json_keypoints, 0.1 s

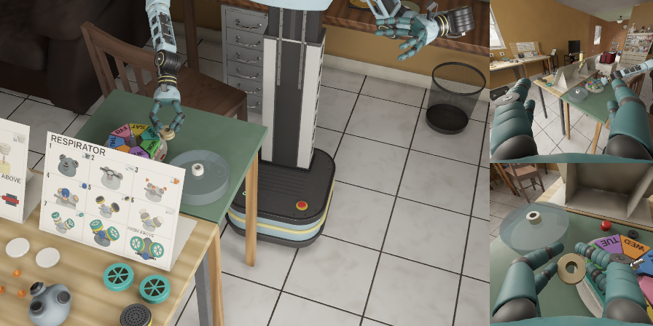R 463 -285 101, 79 23 -57, 28 -96 1, 15, tips 19 -18 128, 19 13 127, -19 29 131, -19 -28 131. L 289 349 441, 58 -81 -7, -81 -58 -2, 112, tips 19 66 131, 19 -66 131, -19 -66 131, -19 66 131. Base. Camera 1819 370 1451, -67 -20 -71, -28 96 0
{"right": {"points": [368.5, -312.7, 170.3, 458.1, -268.9, 101.3, 467.8, -302.1, 101.5], "thumb": [18.5, -17.8, 128.2], "index": [18.6, 13.1, 126.9], "middle": [-18.6, 28.9, 130.8], "ring": [-18.6, -28.3, 131.0]}, "left": {"points": [219.9, 446.6, 449.7, 235.9, 311.0, 439.9, 343.1, 387.4, 442.8], "thumb": [18.6, 66.1, 131.0], "index": [18.6, -66.2, 131.0], "middle": [-18.6, -66.2, 131.0], "ring": [-18.6, 66.2, 131.0]}, "base": [0.0, 0.0, 0.000]}

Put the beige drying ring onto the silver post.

{"right": {"points": [395.3, -383.3, 199.8, 480.8, -332.0, 130.8, 493.1, -363.9, 131.0], "thumb": [18.5, -17.0, 128.1], "index": [18.6, 13.0, 126.9], "middle": [-18.6, 12.1, 126.3], "ring": [-18.6, -11.3, 126.4]}, "left": {"points": [219.8, 446.9, 449.6, 235.8, 311.3, 439.8, 343.0, 387.7, 442.7]}, "base": [0.0, -0.1, 0.000]}
